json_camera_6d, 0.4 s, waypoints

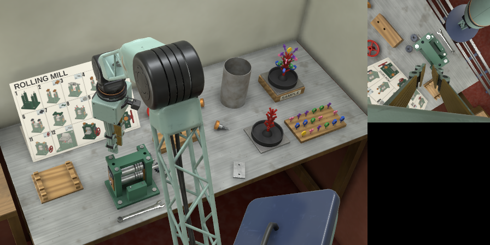R -225 67 1815, -5 67 74, -33 69 -64, 25. Base. Camera 1611, 4 -67 -74
{"arm": {"position": [-0.225, 0.067, 1.815], "rotation": [0.942, 0.278, -0.185, -0.331, 0.692, -0.642], "gripper": 0.025}, "base": [0.000, 0.000, 0.000]}

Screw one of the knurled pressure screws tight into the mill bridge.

{"arm": {"position": [-0.125, -0.008, 1.918], "rotation": [0.968, 0.212, -0.133, -0.246, 0.711, -0.659], "gripper": 0.050}, "base": [0.000, 0.000, 0.000]}
